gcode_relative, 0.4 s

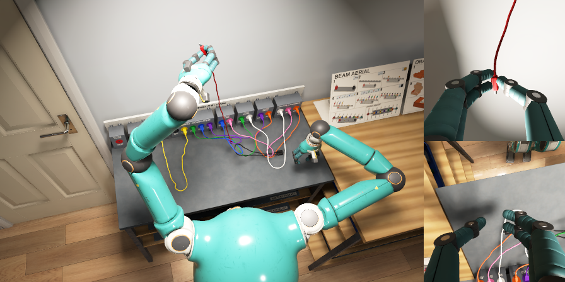R 382 -327 144, -1 1 -100, 0 100 2, 27, tips 0 -22 145, 12 22 147, -12 22 147. L 446 108 738, 93 -31 -19, 21 88 -43, 5, tips 0 12 145, 12 -9 147, -12 -10 146. Base. Camera -244 175 1384, 52 -8 -85, -11 -99 2

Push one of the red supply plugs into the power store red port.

T1 G91 G1 X0.0 Y0.0 Z0.0 A0.0 B0.0 C0.0 S27.2
T2 G91 G1 X-0.5 Y64.9 Z-7.0 A8.8 B-2.0 C7.5 S0.0
